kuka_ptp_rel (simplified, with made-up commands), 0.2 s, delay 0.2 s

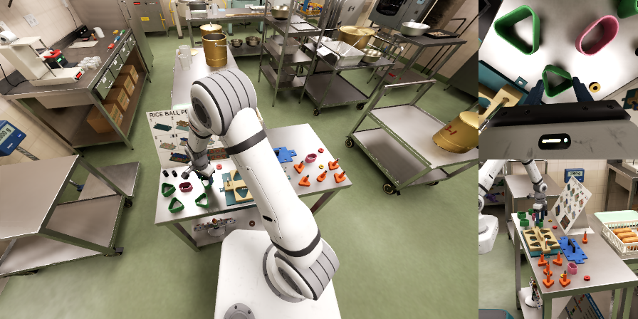R joints -44 39 112 0 29 71, 418 344 39, 0 0 -100, 45 90 0, 57. Torso joints 560. Camera -1 154 735, 62 3 -78, 5 -100 0

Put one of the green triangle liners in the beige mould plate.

PTP_REL {A1 1.04, A2 -4.95, A3 2.86, A4 0.04, A5 2.07, A6 -1.82}
GRIP(54.2)
